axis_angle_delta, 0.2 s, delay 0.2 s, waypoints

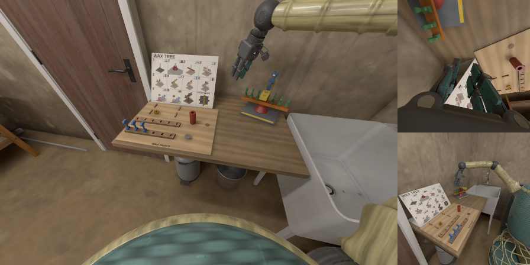R 801 -238 235, 29 17 -94, -51 86 0, 26. Base. Camera 132 -5 477, 72 -4 -69, -6 -100 0

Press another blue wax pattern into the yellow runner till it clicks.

position: -1.9 4.9 -0.9; rotation: -0.01 0.01 -1.00 3.5
base: 0.0 0.0 0.1
